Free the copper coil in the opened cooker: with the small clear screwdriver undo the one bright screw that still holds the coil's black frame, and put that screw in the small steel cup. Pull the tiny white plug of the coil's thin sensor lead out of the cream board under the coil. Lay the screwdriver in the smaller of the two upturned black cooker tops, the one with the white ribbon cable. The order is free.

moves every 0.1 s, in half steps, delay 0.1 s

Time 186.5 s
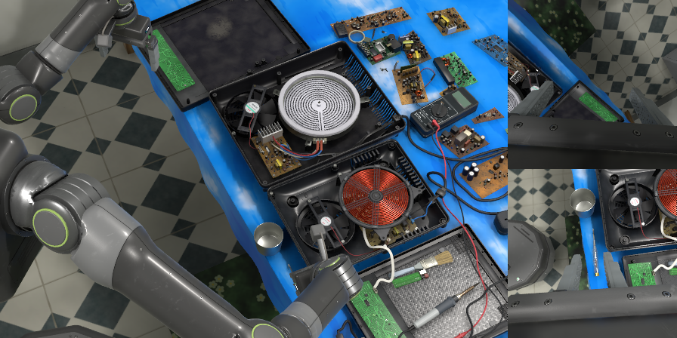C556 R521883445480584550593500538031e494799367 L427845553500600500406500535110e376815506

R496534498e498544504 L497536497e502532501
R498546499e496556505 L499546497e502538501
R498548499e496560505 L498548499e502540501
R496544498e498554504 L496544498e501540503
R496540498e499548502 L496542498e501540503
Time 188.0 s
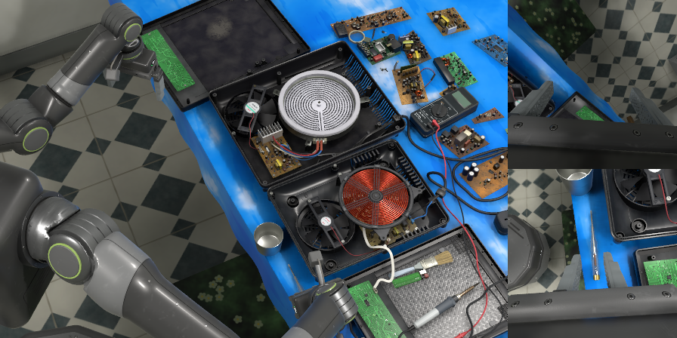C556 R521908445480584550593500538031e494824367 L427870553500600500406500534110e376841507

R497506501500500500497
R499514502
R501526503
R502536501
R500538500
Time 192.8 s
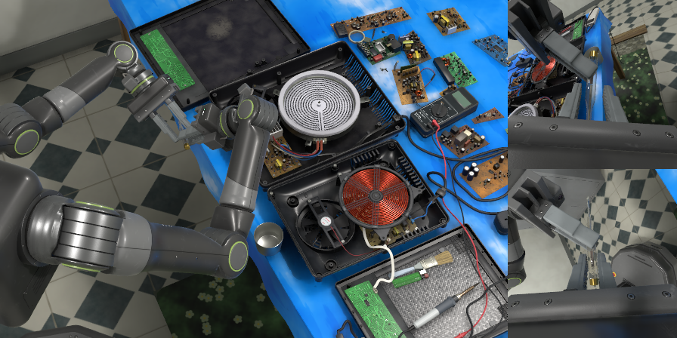C556 R455874523426564520564577491014e477864446 L455877527563546437424554464030e369847508

hold
hold
L494496498
L493494497
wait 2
L497498497
hold
L497498497500500500488
L499500497
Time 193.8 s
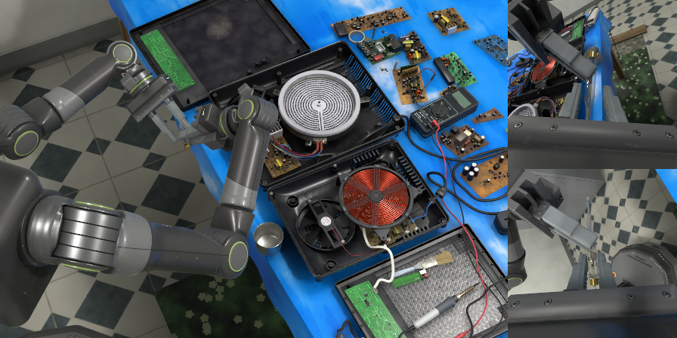C556 R455874523426564520564577491014e477864445 L455877527563546437424554464030e369848508

L498500499500500500470
hold
hold
hold
hold
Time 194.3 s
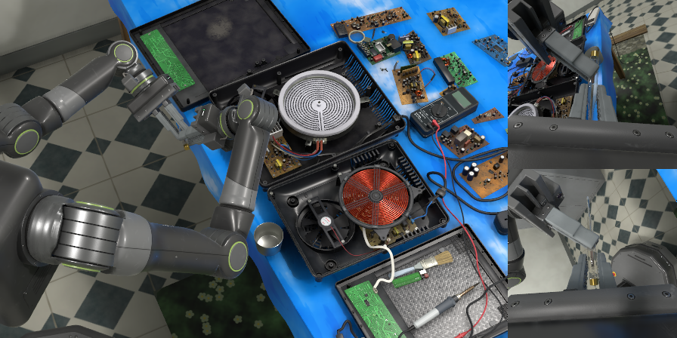C556 R455874522426564519564577491014e476864446 L455877527563545437424554463012e369847509

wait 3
R500496500500502500515
R500496500500502500511
hold
R498498499501500498500
hold
hold
R498498499502502501500
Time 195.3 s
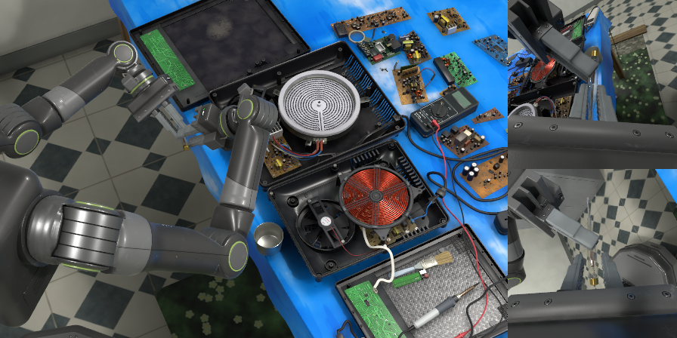C556 R455874523426564519564576491025e476864446 L455877527563546437424554464012e369847509

R498498499504506500500
R496500498512514498500
R494500498519524497500
R496502498526530496500
R496500498530534496500
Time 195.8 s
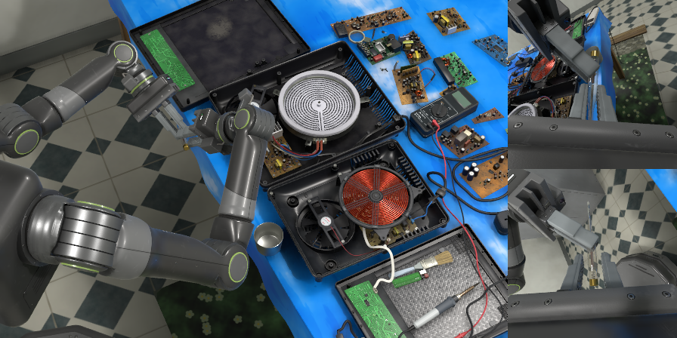C556 R455875523431562536564576491025e476868434 L455877527563546437424554463012e369847509

R496500500530536496500
R497500501530538496500
R497500501532538496500
R497498501532536496500
R497498501532536496500
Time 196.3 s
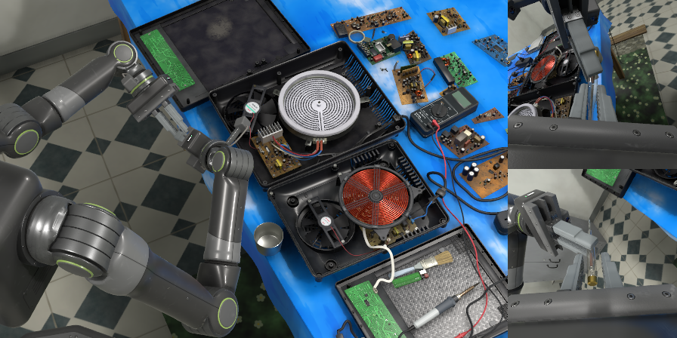C556 R455875523452549573564576491025e467875414 L455877527563546437424554464012e369847509

R497498501530534496500
R497498501526530496500
R497498501516522498500
R496500498509512500500
hold
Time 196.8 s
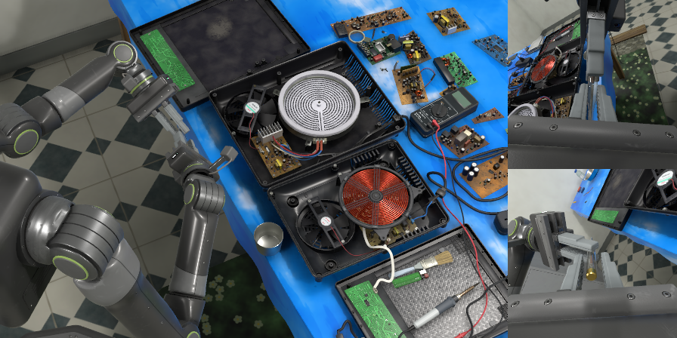C556 R455875523475531592564577491025e451881405 L455877527563546437424554463012e369847509

R498498499
hold
R498498499
hold
R496498498501500498493
hold
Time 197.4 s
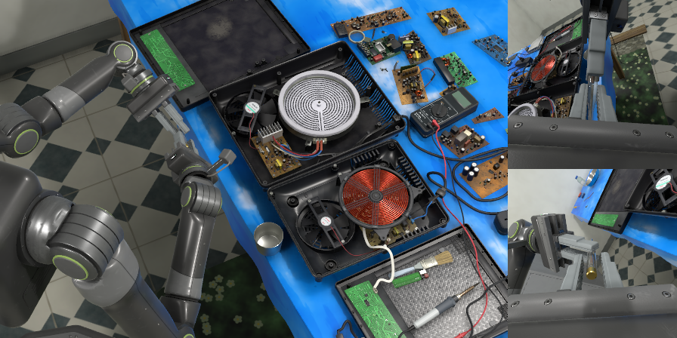C556 R455875523476531592564577491025e451881405 L455877527563546437424554464012e369847509

R496498498502502501500
hold
R498498499500500500480
hold
hold
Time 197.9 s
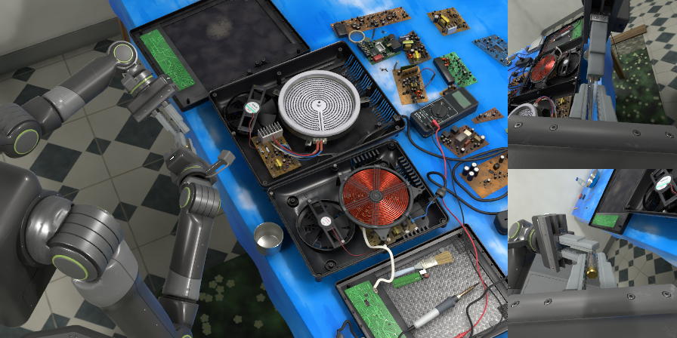C556 R454875523477530593564577491014e450881405 L455877527563545437424554463012e369847509

hold
hold
L497498497500502500523
hold
hold
hold
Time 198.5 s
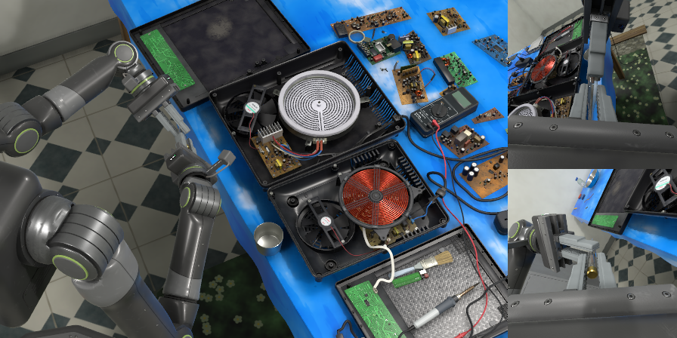C556 R455875523477530593564577491014e450881405 L455877527563545437424554463012e369846509

hold
hold
L496496498
hold
L493496501
L487492505
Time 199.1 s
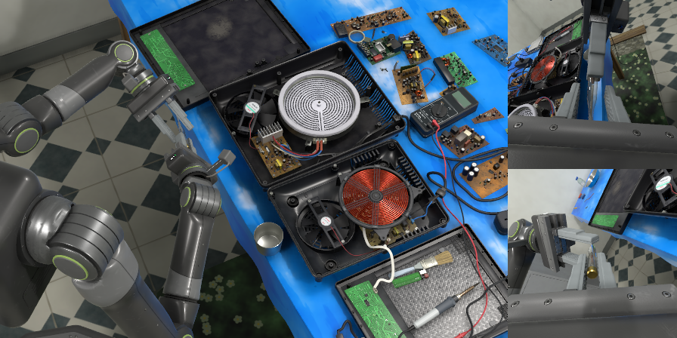C556 R455875523477530593564577491014e450881405 L455877527562546436424554464035e369846509

R501498498 L478484516
R510498498496500498500 L464472532
R526498500488500497500 L453464543
R548498501479502498500 L450464546
R565498500469508506500 L454468541
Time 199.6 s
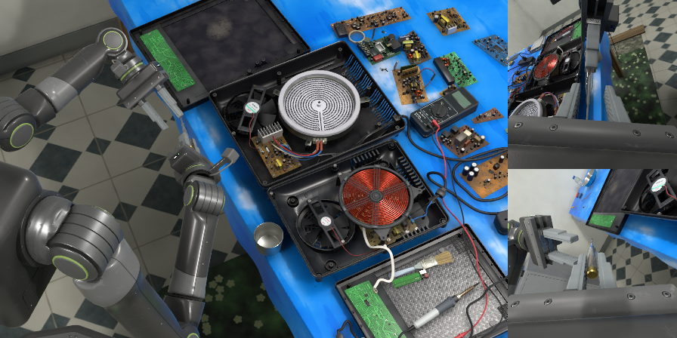C556 R459875524477536591564575486014e460878406 L447871535562546437424554464035e364846515

R577498498461516520500 L467476527
R581498498455526533500 L481484514
R584498497453536543500 L491492505
R584498497452546547500
R584496497452554547500
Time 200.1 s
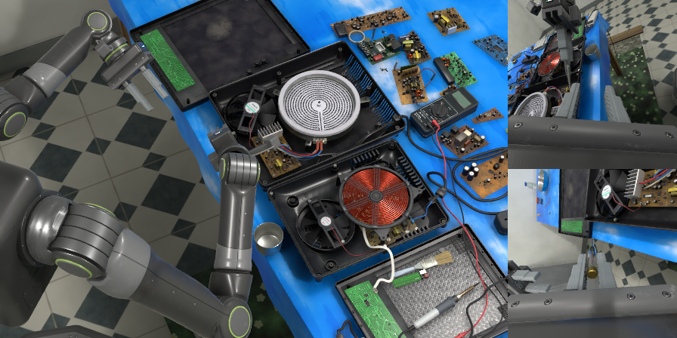C556 R479875523481561577540576449014e480867413 L441867541562546436424554464035e361844518

R584494497452562547500
R584494497452570547500
R585496495452576545500
R585494495455582539500
R585494495454588535500
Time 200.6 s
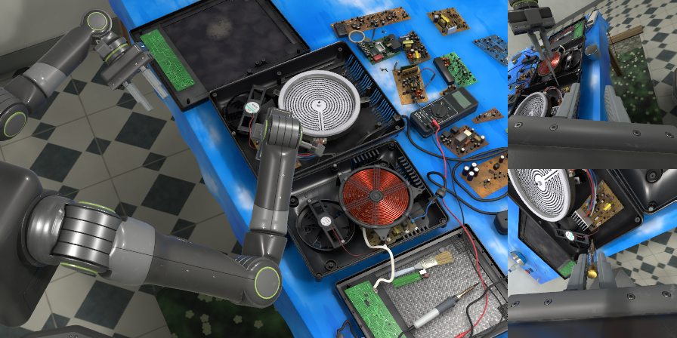C556 R506875523488586549458540419014e494852431 L441867541562546436424554464035e361845518

R583494495455590528500
R581496494458590521500
R575500493463590515500
R563504495467586510500
R554510495473582506500
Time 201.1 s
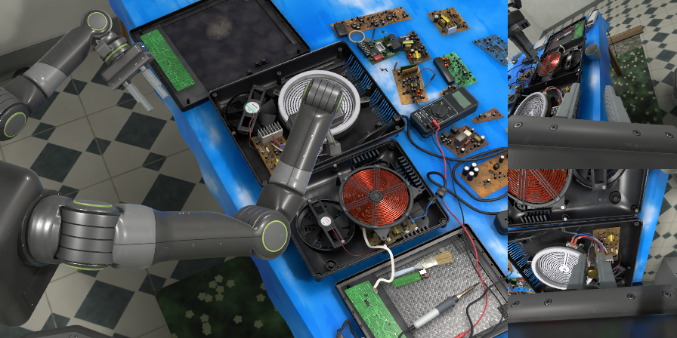C556 R528874521495598520403500475014e496840451 L441867541562546436424554464035e361845518

R549516497479578504500
R547520497482570501500
R540522498484558497500
R528518497487544494500
R516510498492528494500
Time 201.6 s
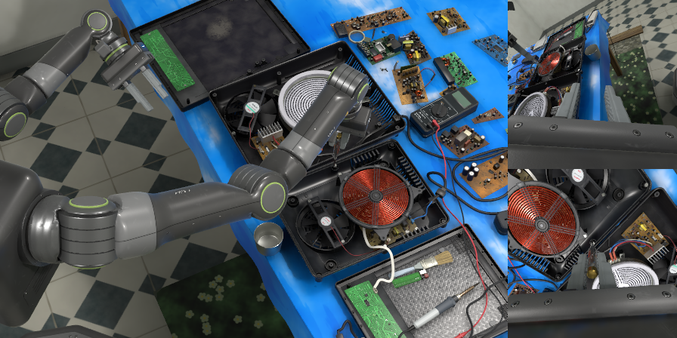C556 R541880521498600502408498539014e494830464 L441867541562546436424554464035e361845518

R505504498497514497500
hold
hold
hold
hold
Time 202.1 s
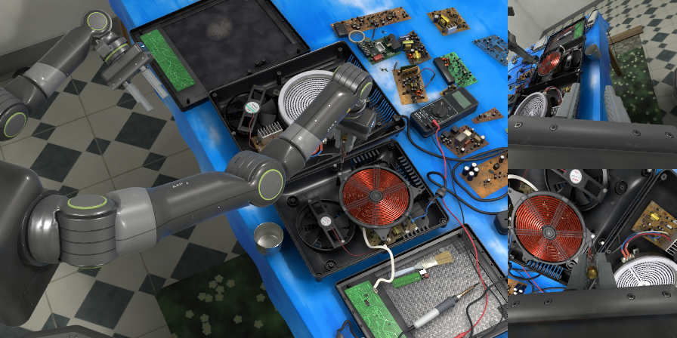C556 R543881521500600500412500548014e494828466 L441867541562546436424554464035e361845518

hold
R493496497
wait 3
R497498497
R496502498
R496504498
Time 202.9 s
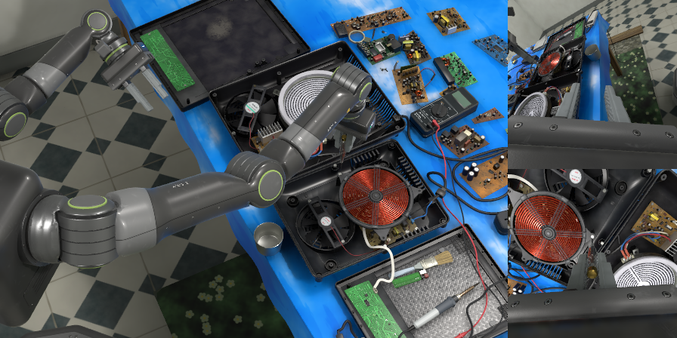C556 R543881521500600500412500548014e494829466 L441867541562546436424554464035e361845518

R496504498500500500500
R495502496
hold
R495498496
hold
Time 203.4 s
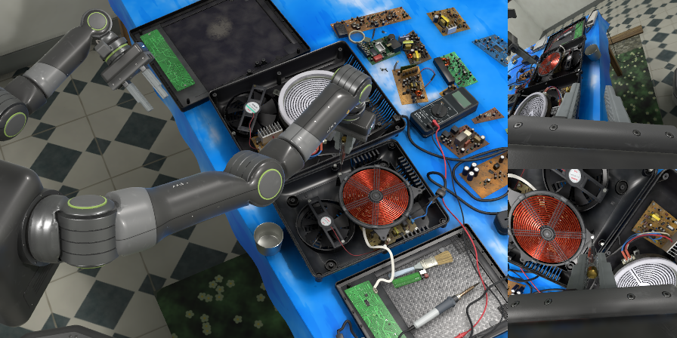C556 R543883521500600500412500548014e494828466 L441867541562546436424554464035e361845518

hold
hold
R493500495
R493504497
R494506498
R494504498
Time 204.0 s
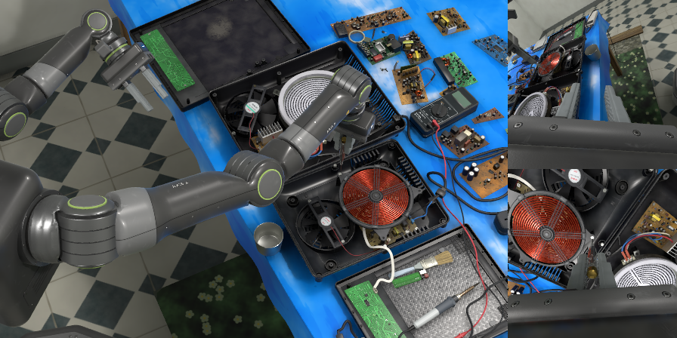C556 R543884521500600500412500548014e493829466 L441867541562546436424554464035e361845518

R495504496
R495504496
R497504497
R495498496
hold
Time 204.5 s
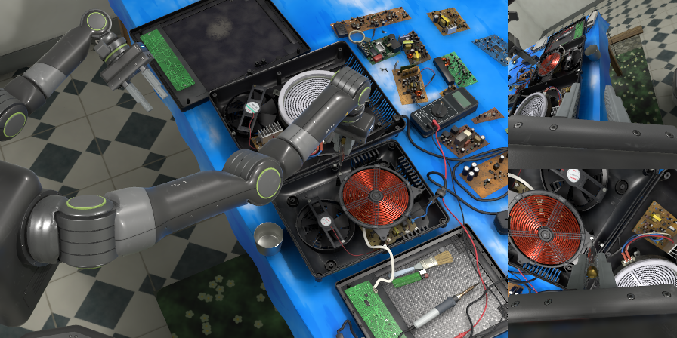C556 R543885521500600500412500548014e493829467 L441867541562546436424554464035e361845518

R497498497
hold
hold
hold
R495502496
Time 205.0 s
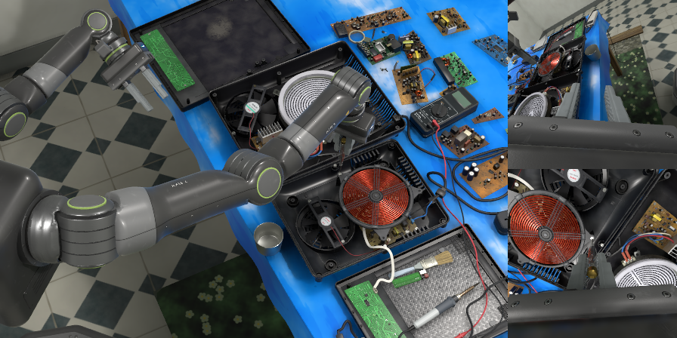C556 R543885521500600500412500548014e493829467 L441867541562546436424554464035e361845518

R495504496500492500500
R495506496500450500500
R495506496500406500500
R495506496500386500500
R495506496500382500500
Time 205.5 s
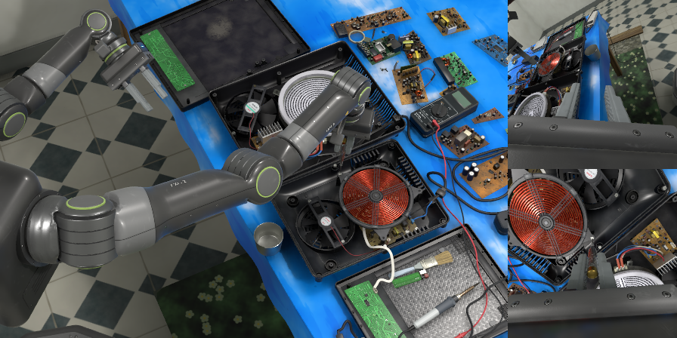C556 R543885521500600500400500502014e493828467 L441867541562546436424554464035e361845518

R493504495500382500500
R495502496502382501500
R495502496502382501500
R495502496500382500500
R495502496500380500500
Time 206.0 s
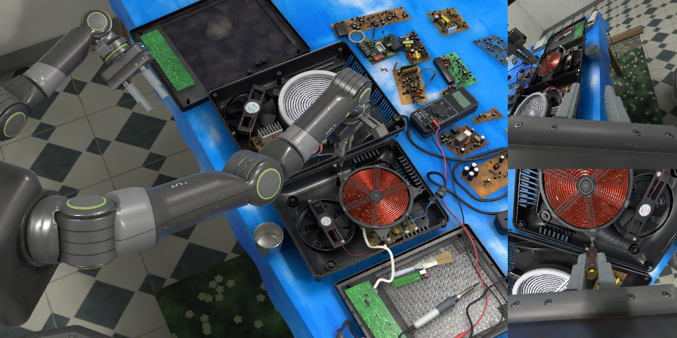C556 R543885521500600500454500411014e493829466 L441867541562546436424554464035e361845518

R495502496500380500500
R495502496500382500500
R495502496500382500500
R495502496500382500500
R495502496500382500500
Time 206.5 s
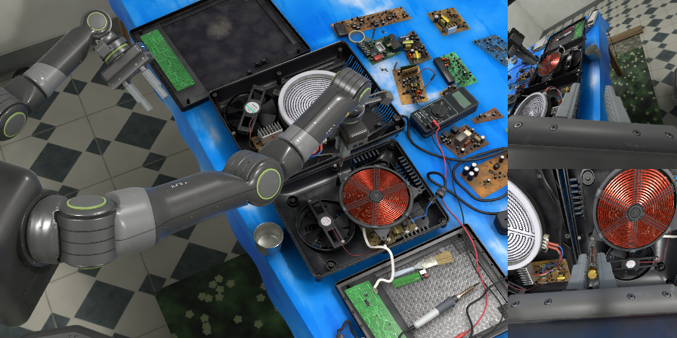C556 R543885521500600500560500420014e493829466 L441867541562546436424554464035e361845518

R497502497500382500500
R497502497502380501500
R497502497503380499500
R497502497501382498500
R496502498500382500500
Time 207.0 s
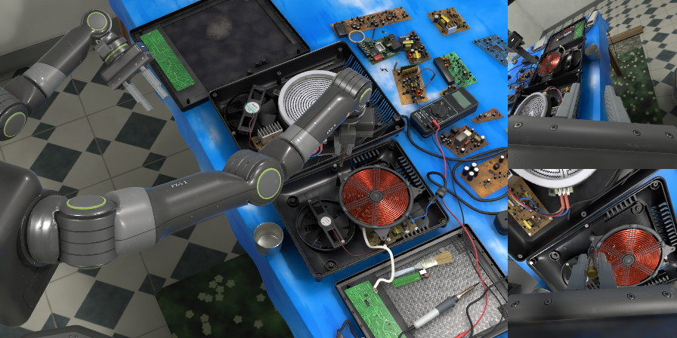C556 R543885520500600500598500519014e493829466 L441867541562546436424554464035e361845518

R496502498500382500500
R496502498503382499500
R496502498503382499500
R496502498502382501500
R496502498500382500500
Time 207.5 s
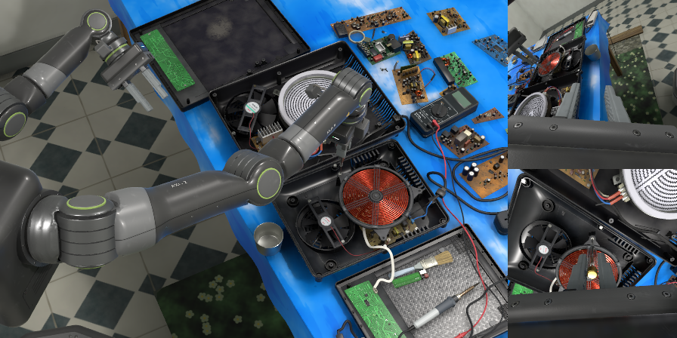C556 R543885521500600500526500597014e493828467 L441867541562546436424554464035e361845518

R494502499501380498500
R494502498503390499500
R494502498502432501500
R496502498502476501500
R494502498500494500500
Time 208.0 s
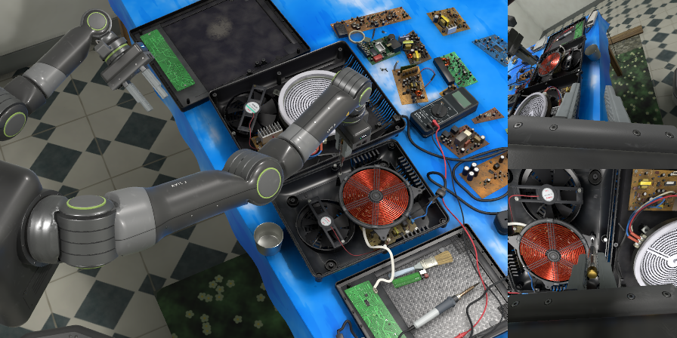C556 R543885521500600500444500583014e493828467 L441867541562546436424554464035e361845518

hold
hold
R494496498
R494490498502510501500
R495490496502550501500
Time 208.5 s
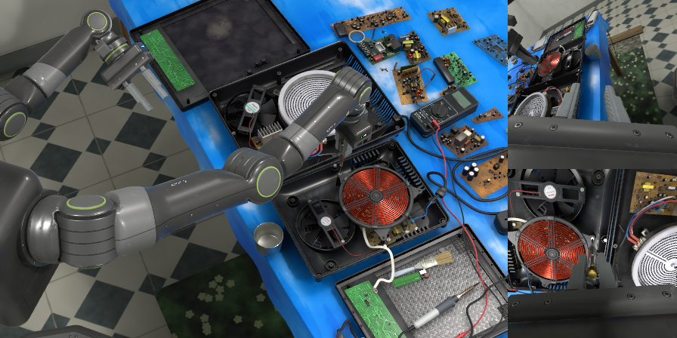C556 R543885521500600499444500583014e493828467 L441867541562546436424554464035e361845518

R496492494501594498500
R495494496498614499500
R495496496500616500500
R494496498500616500500
R494498493500618500500
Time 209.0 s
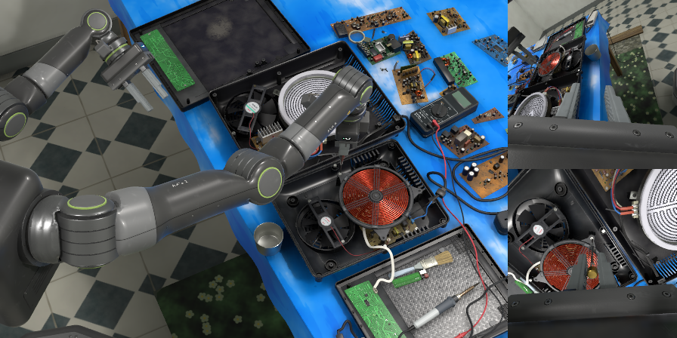C556 R543884521500600500531500595014e494828466 L441867541562546436424554464035e361845518

R493494495500618500500
R493496495498618499500
R494496498498618499500
R493498497500618500500
R493496497500616500500
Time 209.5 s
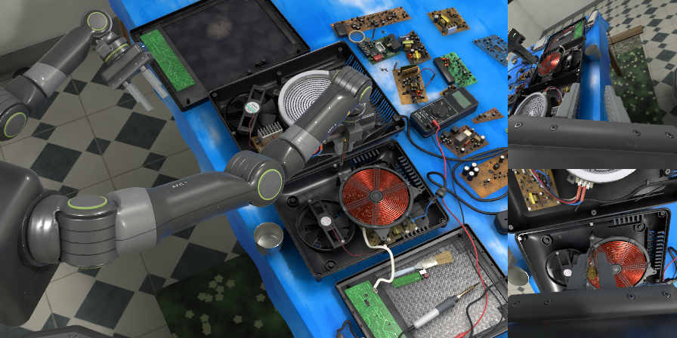C556 R543884521500600500599500513014e494829466 L441867541562546436424554464035e361845518

R495496496500616500500
R494496498500618500500
R494498498500618500500
R494496498500618500500
R494496498501618498500
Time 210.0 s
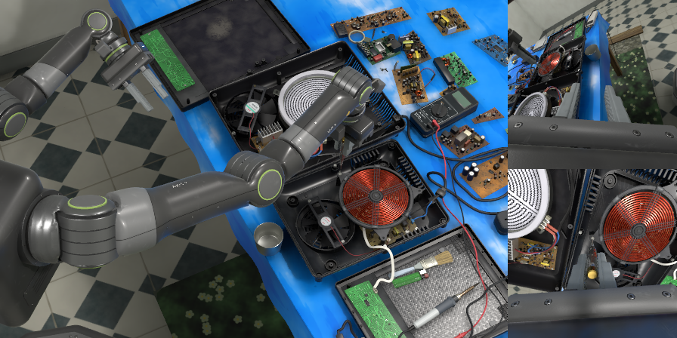C556 R543884521499600500556500417014e494829466 L441867541562546436424554464035e361845518

R494496498501618498500
R495498496500618500500
R494496498500618500500
R496496498500618500500
R496496498500616500500
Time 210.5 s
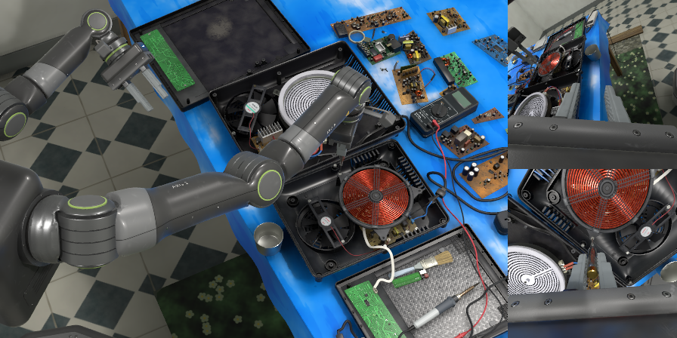C556 R543884521500600500449500414014e493829466 L441867541562546436424554464035e361845518

R497496497500616500500
R495496496501618498500
R495496496501618498500
R497498497500618500500
R497498497500610500500
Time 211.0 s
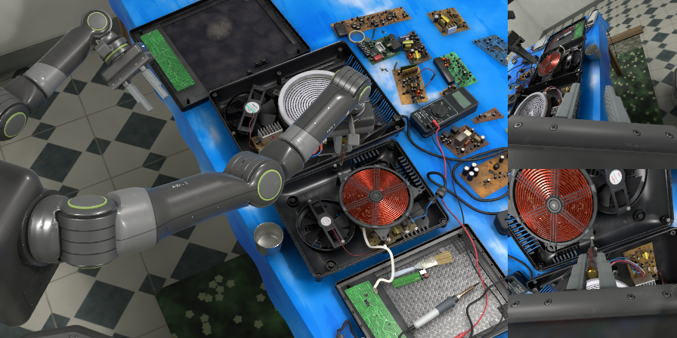C556 R543884521500600500400500507014e493829466 L441867541562546436424554464035e361845518

R495504496500568500500
R495512496500516500500
R494508498501454498500
R494506498501406498500
R494506498500384500500
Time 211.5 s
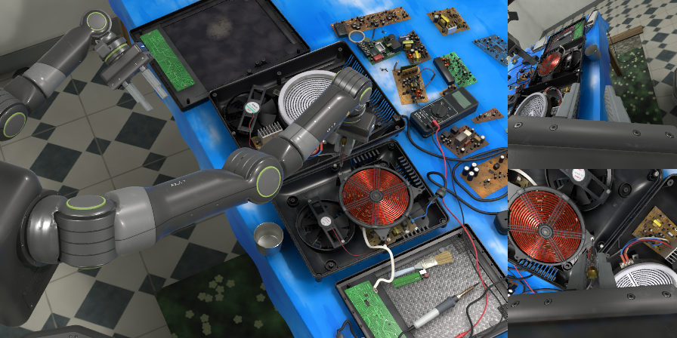C556 R543885521500600500403500524014e493828467 L441867541562546436424554464035e361845518

R494506498500380500500
R495506496500380500500
R495506496502380501500
R495506496502382501500
R495506496500382500500
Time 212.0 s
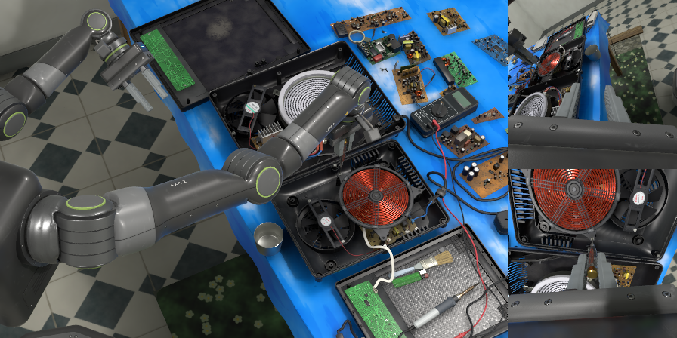C556 R543885521500600500436500423014e493828467 L441867541562546436424554464035e361845518

R495506496500380500500
R495506496502380501500
R495506496502380501500
R495506496500380500500
R495506496500380500500
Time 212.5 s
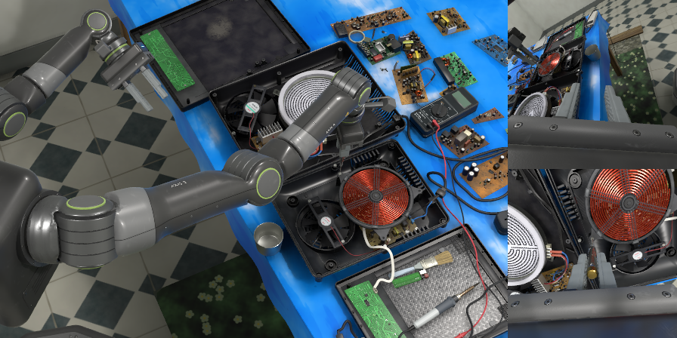C556 R543885521500600500540500409014e493829467 L441867541562546436424554464035e361845518

R497506497502380501500
R497506497502380501500
R497506497503380499500
R496506498501380498500
R496506498500380500500
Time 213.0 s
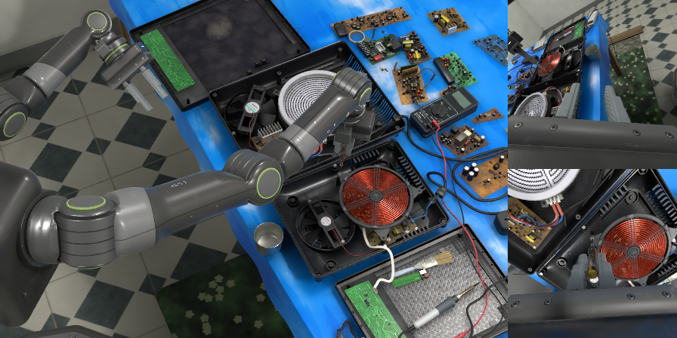C556 R543885521500600500599500485014e493829466 L441867541562546436424554464035e361845518

R496506498500380500500
R497506497502380501500
R495506496502380501500
R494506498503380499500
R494506498501380498500
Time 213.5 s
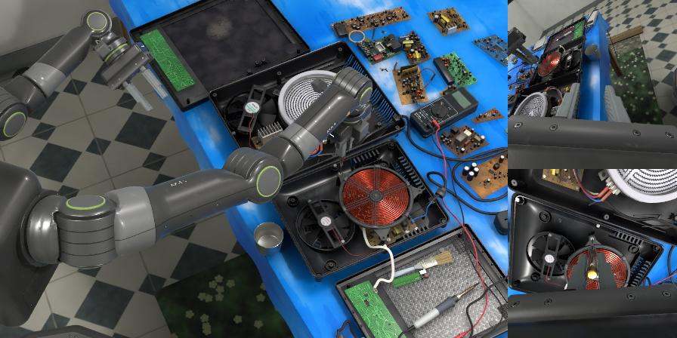C556 R543884521500600500547500588014e493828467 L441867541562546436424554464035e361845518

R496506498500382500500
R496506498500380500500
R494506498502388501500
R494506498502430501500
R495506496502474501500
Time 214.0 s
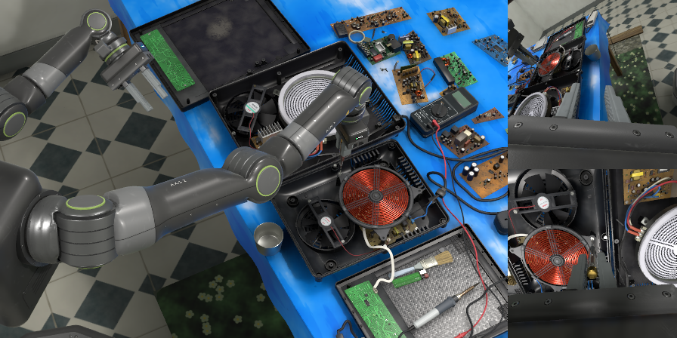C556 R543884521500600499452500588014e493828467 L441867541562546436424554464035e361845518

hold
R494506498501498498500
hold
hold
R497498497
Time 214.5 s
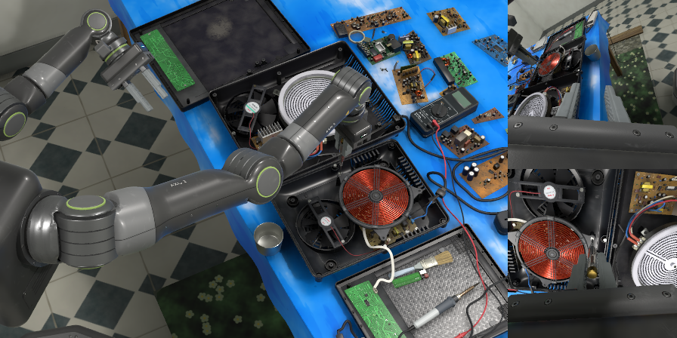C556 R543884521500600500443500582014e493828467 L441867541562546436424554464035e361845518

R497492497502508501500
R497490497500548500500
R495490496501592498500
R493494495501614498500
R494496493500618500500
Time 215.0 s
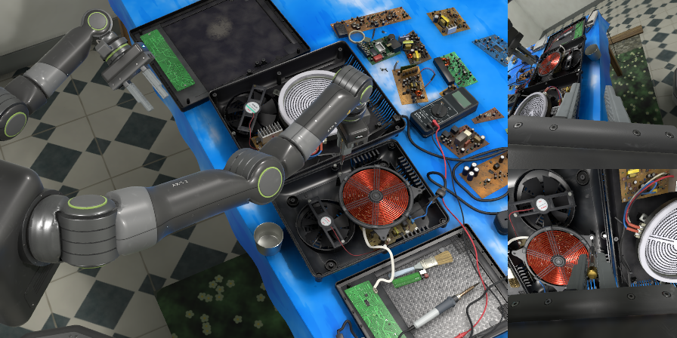C556 R543883521500600500476500597014e494828466 L441867541562546436424554464035e361845518

R495496496500618500500
R495498496500616500500
R493498497500616500500
R493496497500618500500
R493496495500618500500
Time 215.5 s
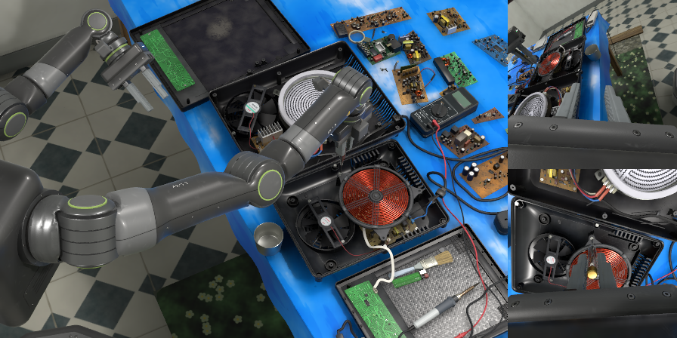C556 R543884521500600500583500556014e494829466 L441867541562546436424554464035e361845518

R493496495500618500500
R495496496500616500500
R494496498500616500500
R494496498500618500500
R494496498500618500500
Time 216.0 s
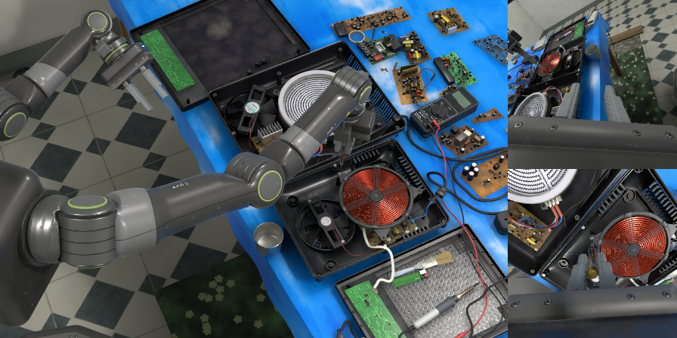C556 R543883521500600500586500450014e494829466 L441867541562546436424554464035e361845518

R494496498500618500500
R494498498500618500500
R494498498500618500500
R494496498500618500500
R494496498501616498500
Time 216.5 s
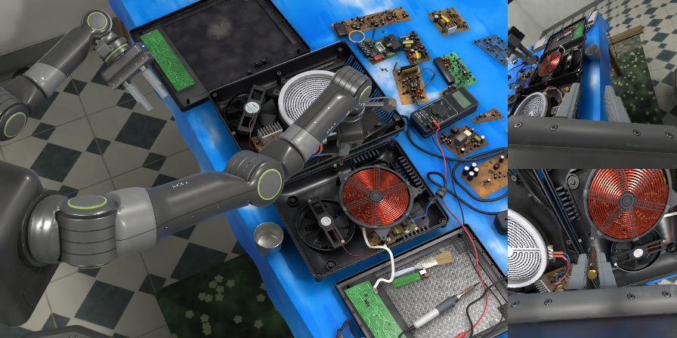C556 R543884521499600500492500400014e494829466 L441867541562546436424554464035e361845518

R494496498501616498500
R497498497500618500500
R497496497500618500500
R497496497500618500500
R497496497501618498500
